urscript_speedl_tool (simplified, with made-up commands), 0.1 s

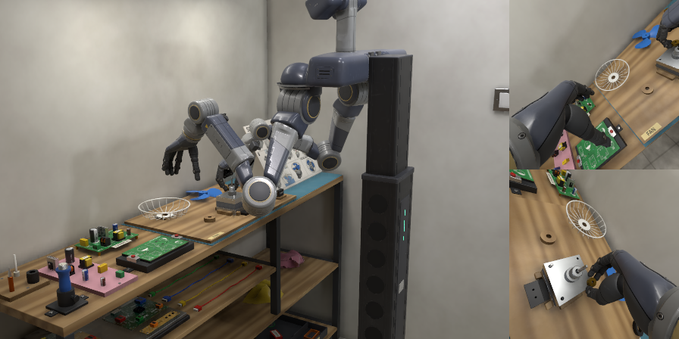R -99 564 1990, 0 100 1, -100 0 -7, 18, tips 15 30 124, 24 64 125, 6 63 125, -9 42 56, -22 41 51. L -220 435 1691, 0 100 0, 71 0 -70, 96, tips 15 9 124, 21 -102 125, 4 -102 125, -12 -103 122, -27 -100 105. Base. Camera 1476, 0 24 97, 100 2 0

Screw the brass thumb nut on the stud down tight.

right: speedl(in_tool([0.000, 0.000, 0.000, 0.06, 0.07, -2.07]), a=5)
right: rq_move(204)
right: set_thumb([0.000, 0.000, 0.000])
right: set_index([0.000, 0.000, 0.000])
right: set_middle([0.000, 0.013, 0.001])
right: set_ring([0.000, 0.000, 0.000])
right: set_little([-0.005, -0.010, 0.005])
left: speedl(in_tool([0.000, 0.000, 0.000, 0.00, 0.00, 0.00]), a=5)
left: rq_move(2)
left: set_thumb([0.000, 0.000, 0.000])
left: set_index([0.000, 0.000, 0.000])
left: set_middle([0.000, 0.000, 0.000])
left: set_ring([0.000, 0.000, 0.000])
left: set_little([0.000, 0.000, 0.000])
set_base([0.000, 0.000, 0.00])
